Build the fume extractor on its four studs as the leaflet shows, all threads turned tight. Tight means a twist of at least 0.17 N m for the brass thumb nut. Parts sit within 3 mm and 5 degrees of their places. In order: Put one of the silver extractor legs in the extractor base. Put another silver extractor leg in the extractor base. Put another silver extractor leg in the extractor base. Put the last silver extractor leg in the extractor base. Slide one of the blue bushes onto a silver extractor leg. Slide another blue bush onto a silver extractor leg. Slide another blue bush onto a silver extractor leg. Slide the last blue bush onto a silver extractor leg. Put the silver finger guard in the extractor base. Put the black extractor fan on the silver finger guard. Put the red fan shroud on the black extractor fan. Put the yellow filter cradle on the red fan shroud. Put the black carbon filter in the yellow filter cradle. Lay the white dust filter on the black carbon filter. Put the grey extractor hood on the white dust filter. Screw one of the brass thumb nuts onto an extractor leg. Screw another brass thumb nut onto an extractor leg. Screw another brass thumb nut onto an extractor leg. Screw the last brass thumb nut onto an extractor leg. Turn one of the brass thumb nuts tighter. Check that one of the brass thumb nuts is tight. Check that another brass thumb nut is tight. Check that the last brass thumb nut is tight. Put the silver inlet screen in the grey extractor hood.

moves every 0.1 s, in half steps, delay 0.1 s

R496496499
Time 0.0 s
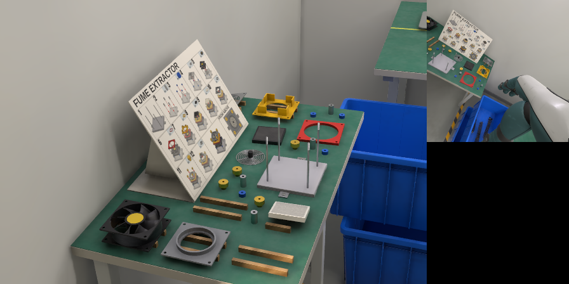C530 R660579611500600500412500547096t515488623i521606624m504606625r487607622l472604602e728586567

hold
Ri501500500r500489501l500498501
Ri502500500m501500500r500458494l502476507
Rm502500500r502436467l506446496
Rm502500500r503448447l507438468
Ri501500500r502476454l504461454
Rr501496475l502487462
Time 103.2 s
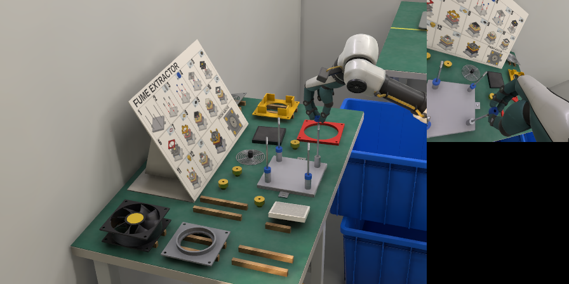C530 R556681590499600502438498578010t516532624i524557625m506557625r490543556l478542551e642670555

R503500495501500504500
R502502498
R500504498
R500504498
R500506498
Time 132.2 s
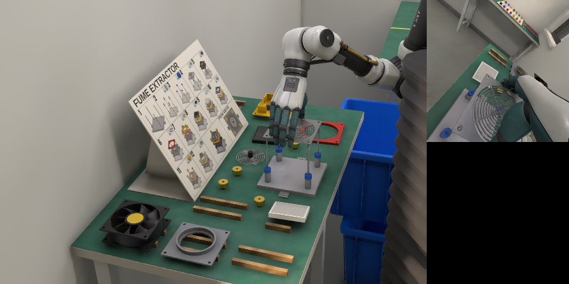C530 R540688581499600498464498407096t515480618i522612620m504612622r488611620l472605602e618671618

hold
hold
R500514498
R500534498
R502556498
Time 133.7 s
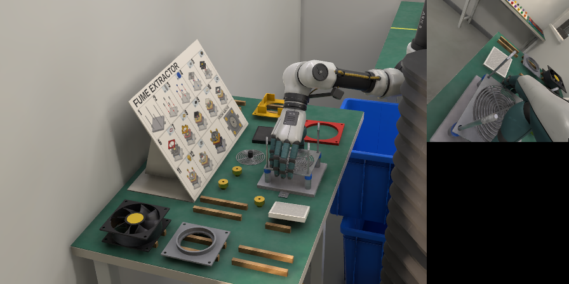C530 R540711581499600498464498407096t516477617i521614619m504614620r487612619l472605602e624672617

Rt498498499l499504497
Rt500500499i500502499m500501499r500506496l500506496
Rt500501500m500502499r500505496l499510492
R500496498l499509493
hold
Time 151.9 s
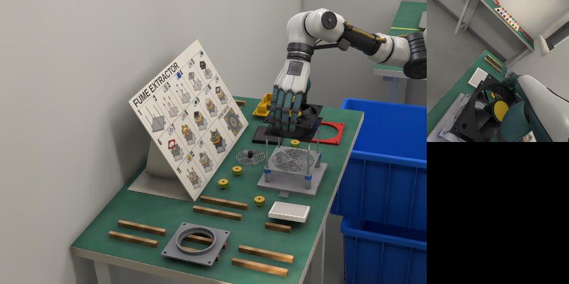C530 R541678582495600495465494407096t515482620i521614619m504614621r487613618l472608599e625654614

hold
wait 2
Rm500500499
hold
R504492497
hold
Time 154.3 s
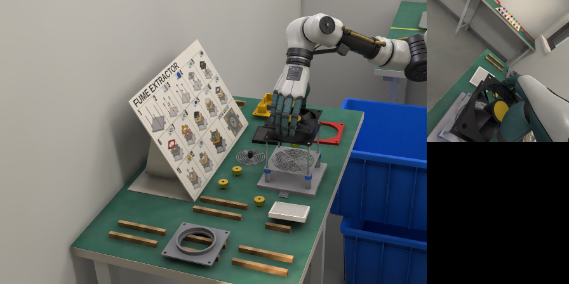C530 R541681582496600495465494406096t515482620i521614619m504614620r487613618l472608599e625656612

R504550497
R502562498500500502500
R502562500
R504554499
R504538497
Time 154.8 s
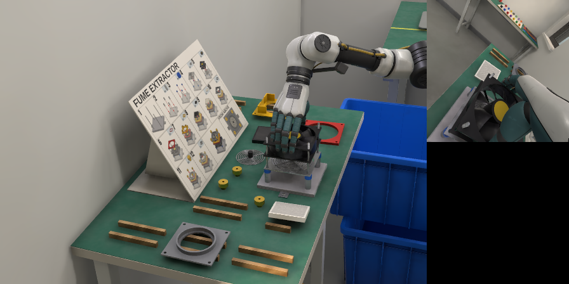C530 R541696582496600495465494406096t515482620i521614619m504614620r487613618l472608599e628659608

R502528498t498508502i501494502r500495502
R502512498t499503501i500498501r500498501
Rt500499499i500501499m500501499r500501499l500501499
Rt498497499i500503498m500504498r500503498l500503498
Rt501496498i500504497m500505497r500504497l500504497
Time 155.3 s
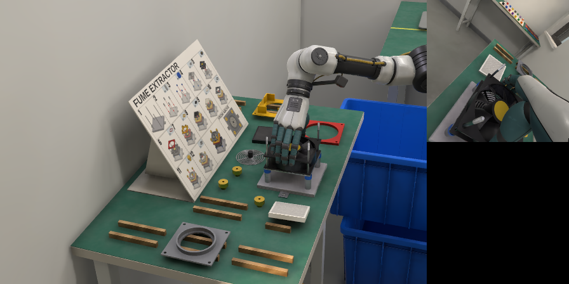C530 R541701582495600495465494406096t516481619i521616618m504615619r487614618l472609599e628660606

R502496500t500497498m500503498
Rt500498499i499500500m500500499
Rt499497498i500499501m500500501r500503498l500505496
Rt499497498i500500501m500501500
Ri500501500
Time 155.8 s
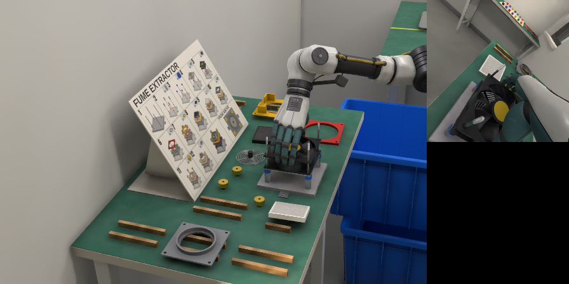C530 R541701582495600495465494406096t515476617i521618616m504618617r487619614l472615594e628660606

Rt500499499i500501499r501501499
Rm500501500
hold
Rt500499500
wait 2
R505470507t500503501m500499500r500499501l500499501
R512448520t500507503i500498501m500497501
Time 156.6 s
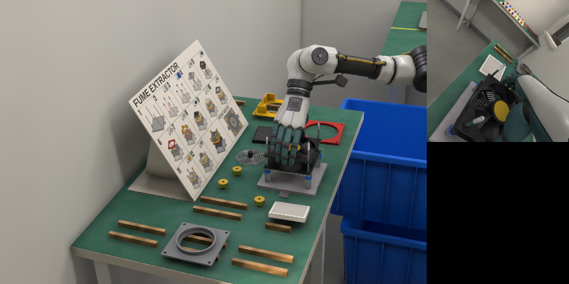C530 R542700582495600495465494406096t515474615i521619616m504620617r488620613l472617593e628660607

R525446548502500500500t500503501i501500500m500499500
R537462573504500497500t500506503i500498501m500498501
R544472590t500497498i500500501m500501500
R545480592502500498500
R545492592t500495498i500501500
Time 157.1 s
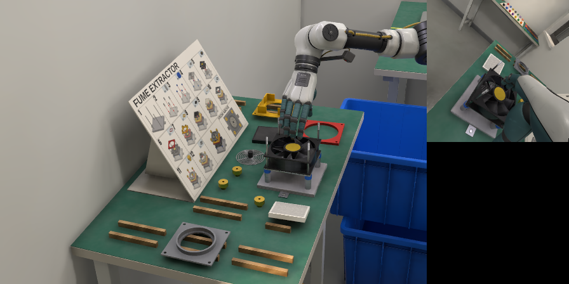C530 R551691601496600497465496406096t515478616i521618617m504619618r488619614l472616594e637646631

R544506590502500500500
R544522586504498499500
R543534582
R538550577504498499500
R535562571
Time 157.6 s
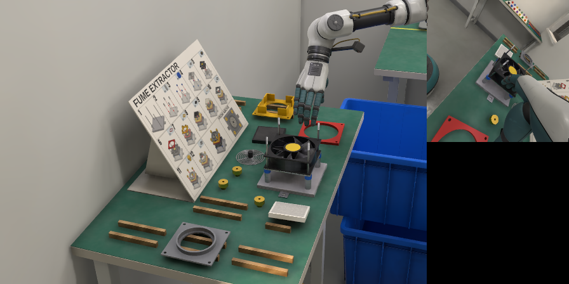C530 R562698624497600500467498406096t515475616i521619616m504619618r488619614l472616594e645629646

R531570564502498498500
R527574558504498497500
R520566543
R514552532502496500500
R509528517
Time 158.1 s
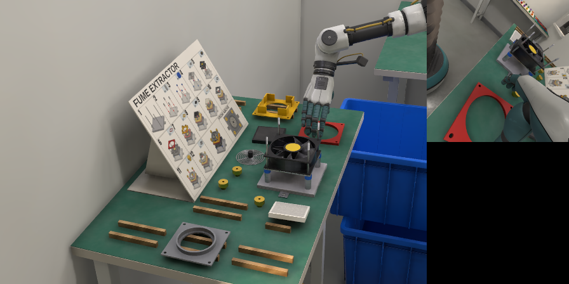C530 R568715637498600501468500405096t515475616i521619616m504619618r488619614l472616594e644637641

R503508504
hold
hold
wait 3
R500498498
hold
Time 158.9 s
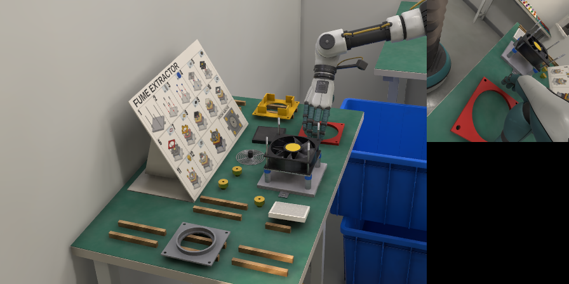C530 R568717638498600501469500405096t515475616i521619616m504619618r488619614l472616594e644638640

R500496498
R500496498
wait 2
R500506498502502500500
R499516496
R499520496
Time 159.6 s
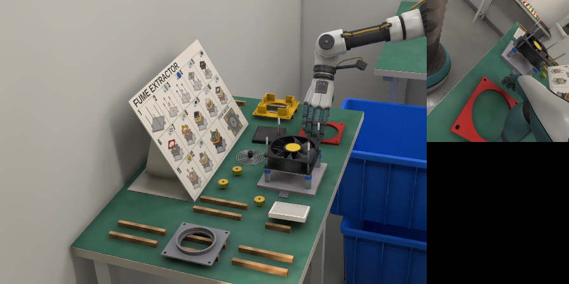C530 R568718638498600502468501405096t515475616i521619616m504619618r488619614l472616594e643640639

R499516496
R499510496
R502504498
hold
R502504498
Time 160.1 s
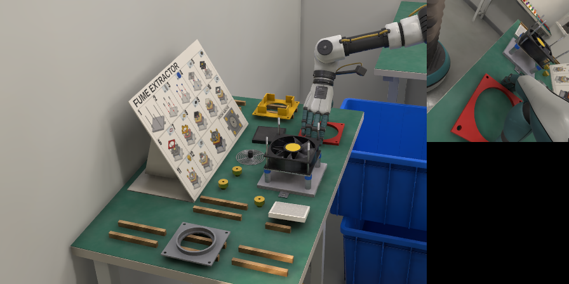C530 R567721638497600501468500405096t515475616i521619616m504619617r488619614l472616594e642642637

Rm500500501
hold
Rt500508505i500489507m500489508r500489507l500490508
Rt500511507
Rt500507503i500496502m500499501r500495503l500496503
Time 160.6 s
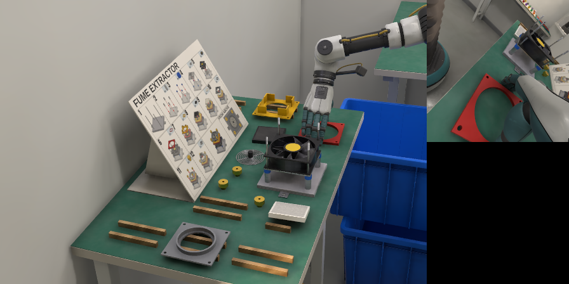C530 R567720638496600500468499405096t515478619i521613621m504617620r488612619l472609599e642641637

Rt500514504i500494501m500496500r500498501l500499500
Rt501519504i500493501m500494499r500497501
Ri500491503m500492502r500496501
hold
Rt499517504i500489504m500492503r500495502l499501499
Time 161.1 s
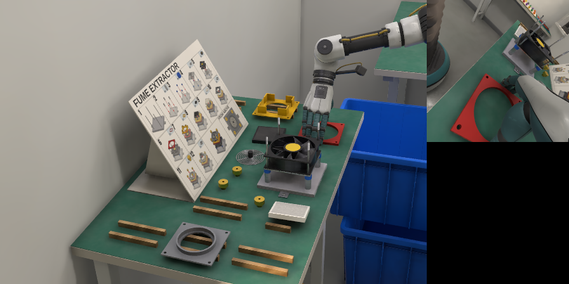C530 R567721638497600501468500405096t515482619i521613620m504617619r488612619l473605602e642641637

R504506499t499516504m500491503r500496501
R504504499
R504500499r500495502
R502494500
R502486500
R502476500t499514504i500488504m500496502r500493502
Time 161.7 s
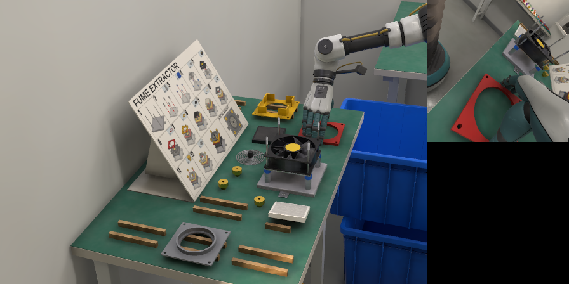C530 R567720638497600501468500405096t515483620i521613620m504613620r488613619l473603603e643641638

R502476498
R502484498
hold
Rt498516504r501496501
hold
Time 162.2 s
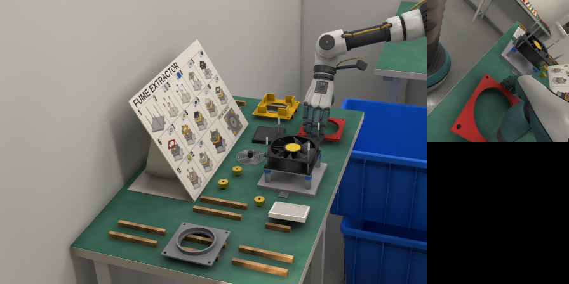C530 R568717638498600502468501405096t515482620i521612620m504613621r488612619l473603603e644638640

R499492496
R494476489
R487458482
R479438473
R474424466t497515503i500488504m501497500
R469416461
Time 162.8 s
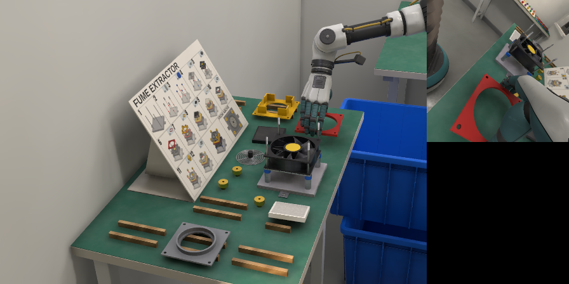C530 R563706633498600502468501405096t515482620i521612620m504613621r488612619l473603603e644633643

R468416459498502500500
R468418455
R467420451t499513503i499487504r500494502
R466426447
R465430441
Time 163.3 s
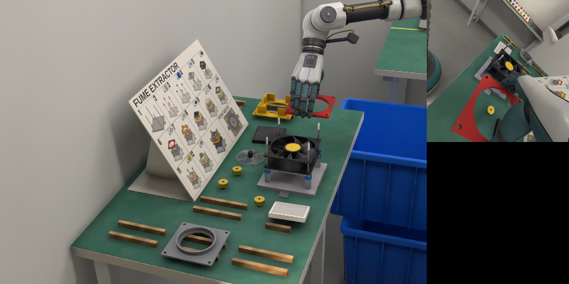C530 R556687623498600501467500405096t514483620i521613620m505614620r488613618l473603603e640629645

R466440433
R466450425498502502500
R469466416
R470480412500502502500
R472496408500502500500
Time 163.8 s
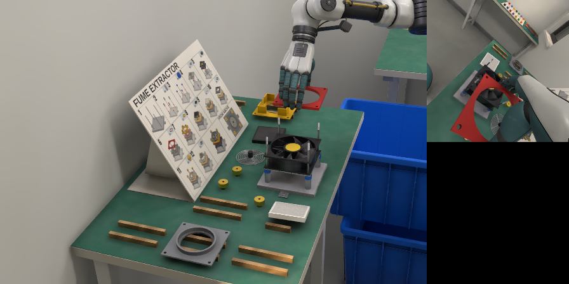C530 R547675605497600501466500406096t515483620i521613620m505613620r488613619l472603603e630641633

R476506409500502500500
R480514412
R485520424500502502500
R491526449
R495528474
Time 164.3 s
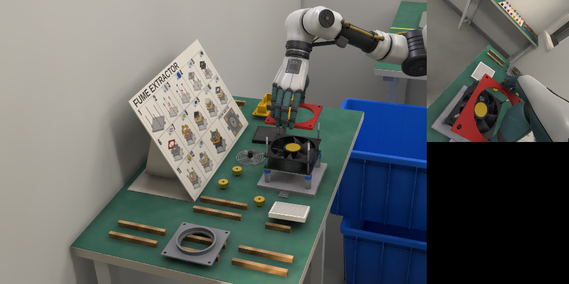C530 R541679584496600501465499406096t515483620i521613620m505613620r488613619l472604603e623656610

R501518492t499512502i500486504m500496501r500494502
hold
hold
hold
hold
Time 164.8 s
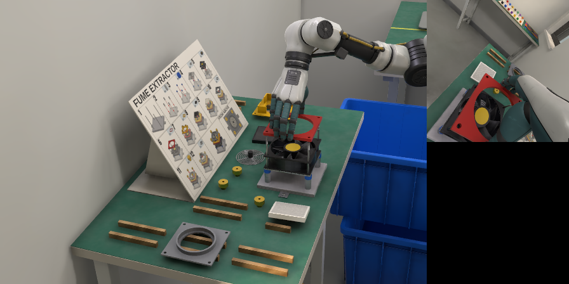C530 R540683582496600501465499406096t516483620i521613620m505613620r488613619l472604602e624657609

hold
R502500498
R500504498500502500500t497511503i499485505r500493502
R500506498
R502506500
R502506500
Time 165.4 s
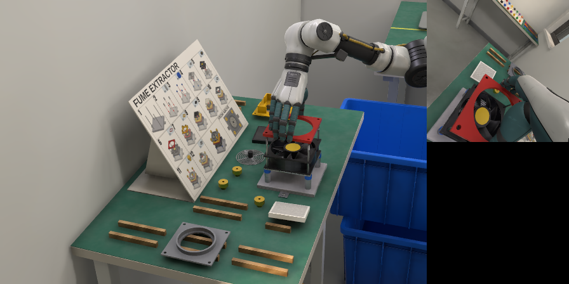C530 R540684582496600501464499407096t515481620i521611621m505612621r488611619l472604602e624657608

R502508500i500487504m500498501r500496502
hold
hold
Rr500493502
R502496498
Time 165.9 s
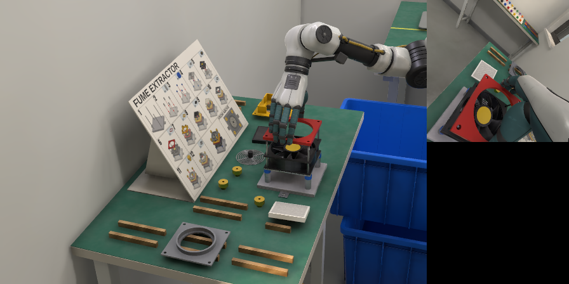C530 R540686582496600501464499407096t515481620i521612621m504613621r488611619l472605602e624658608

hold
R502504498
R502518498
R502532498
R502542498
R502540500
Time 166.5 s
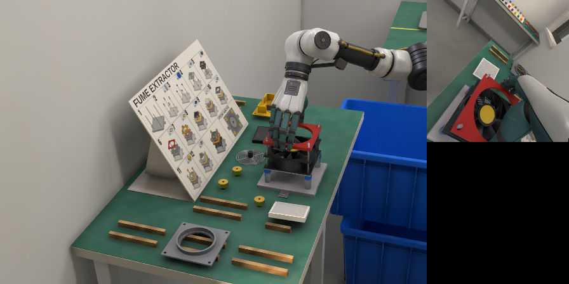C530 R540691582496600501464499407096t514481620i521612621m504612621r488611619l472605602e625659606

R502538500
R500520500t499506502i500493502m500499500r500497501
Rt500499500i500499500m500499500r500499500l500500501
Rt500498499i500502499m500502499r500502499l500502499
Rt500496497i500504497m500504497r500504497l500504497
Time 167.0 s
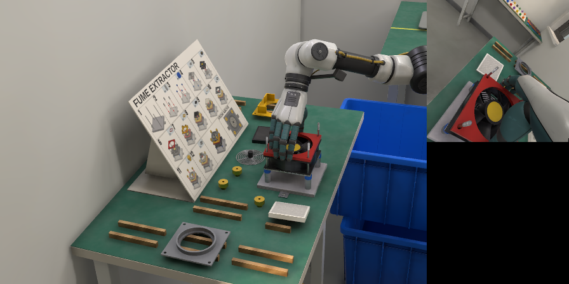C530 R540697582496600501464499407096t515479619i521613620m504613621r488613619l472605602e626660604

Rt503494495i500506496m500507495r500504497l500509494
Rt498495496m500505497r500507495
Rt500498498i500503498r500505497
Rr500503498l500504496
Rl499504496
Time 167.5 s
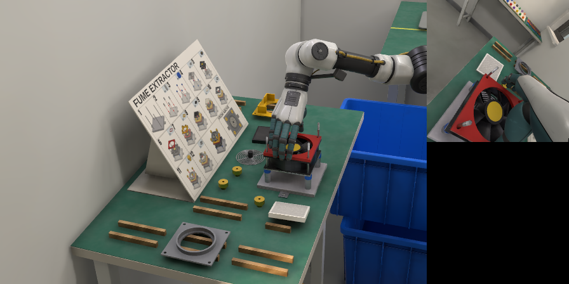C530 R540697582496600501464499407096t515475615i521619616m504620617r487620614l472613596e626660605

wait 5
R504498497
hold
hold
R502496498
hold
hold
R500464500500502500500
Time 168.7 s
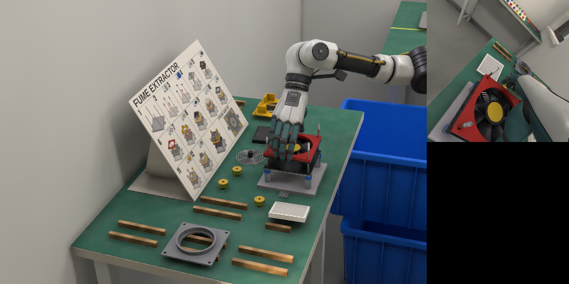C530 R540697582496600501464499407096t515475615i521619616m504620617r487620614l472613596e626660605

R501432508500504500500
R498416535500516500500
R497424563500528498500
R493442587500540498500
R491462599500544498500
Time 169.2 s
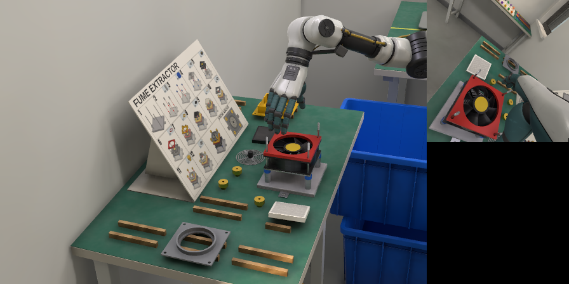C530 R539680594497600501447500415096t515475615i521619616m504620617r487620614l472613596e628652620

R490478605500546500500
R488488608500546500500
R488496608500548500500
R490502607500548500500
R493508609500546500500
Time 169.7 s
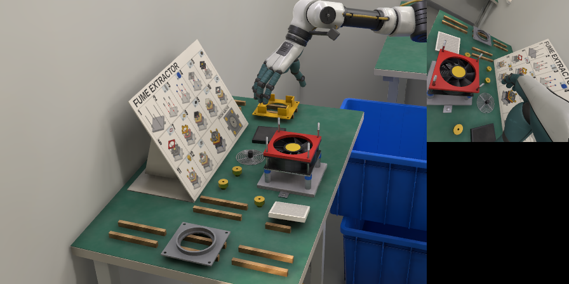C530 R537678622499600501417500444096t515475615i521619616m504620617r487620614l472614595e636637639

R497512608500546500500
R500518606500546500500
R506524605500546500500
R510530602500546500500
R512534601500546500500
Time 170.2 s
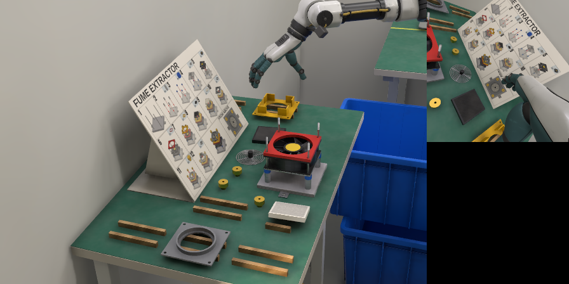C530 R537684650499600500401499483096t515475615i521619616m504620617r487620614l472614595e641629645

R513542597500546500500
R513552595500548500500
R510560590500546500500
R506564580502544500500
R503560564502538500500
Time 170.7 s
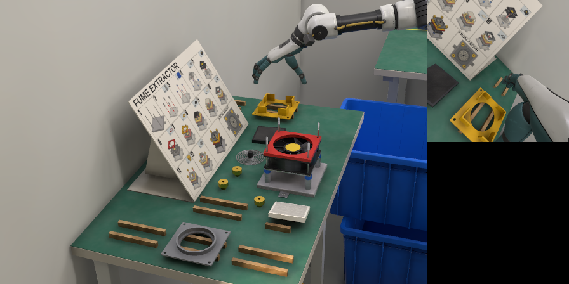C530 R540698675500600500403500524096t515475615i521619616m504620617r487620614l472614595e637636640

R500550545502528500500
R500528522502516500500
hold
hold
R501496496
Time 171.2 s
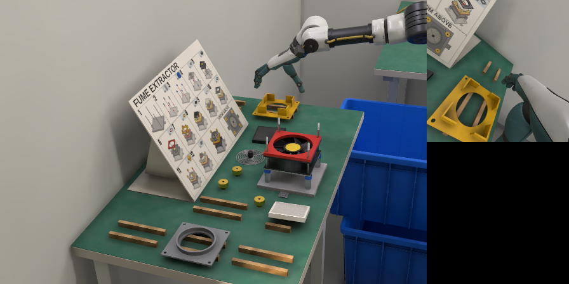C530 R540705682500600500407500537096t515475615i521619616m504620617r487620614l472614595e632640635

hold
hold
Rt500500501i500499501
R501496496t500503503i501496504m500498502r500491503l500501500
Rt501507505i502492506m501494504r500457503l501480510
Rt500511506i502488507m502489507r501427478l504443506
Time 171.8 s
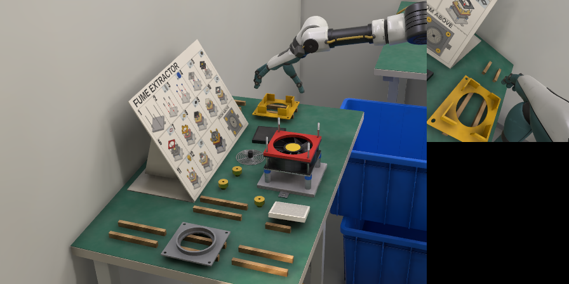C530 R540705682500600500407500537096t515476617i522617618m504619618r487615615l472614595e632640635

Rt502510505m502489506r502433453l507428479
Rt501507503i501494503m501492504r501463455l505447456
Rt500504502m500496502l503479462
Rr501499491
Rr501500495
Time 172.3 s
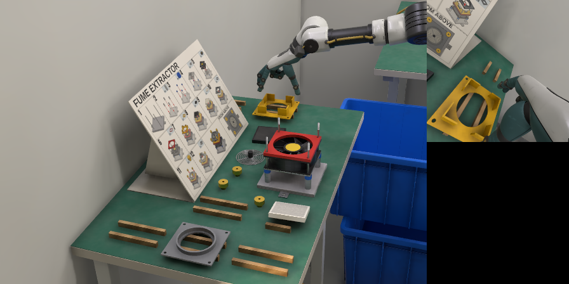C530 R540706682500600500407500537096t516487623i524606624m506606625r489540571l478539564e632640634

R502500498l501500498
R502514498
R501526496498500498500r500500499l500500498
R501530496l500500498
R501524496500500500500
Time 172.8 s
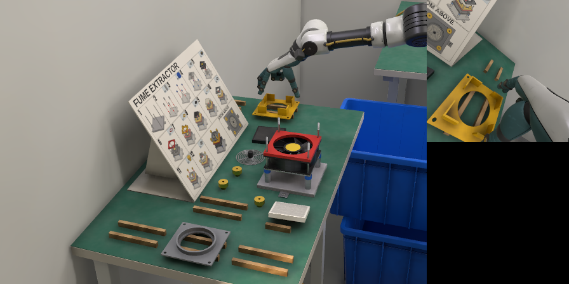C530 R540710682500600499407501537096t515488623i524606624m506606625r490540566l479539561e628642632

R502516498
R504506497
R503500495
hold
R502496498
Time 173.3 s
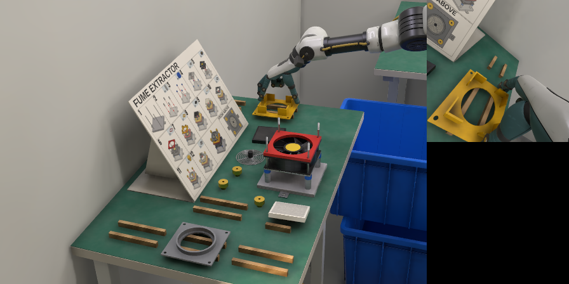C530 R540714682500600500407500537096t515488623i524606624m506606625r490540566l479539560e627642630

Rt500504501i500495501m500495500
hold
Ri500493501m500495500
Ri500499500m500495500
Rm500495500
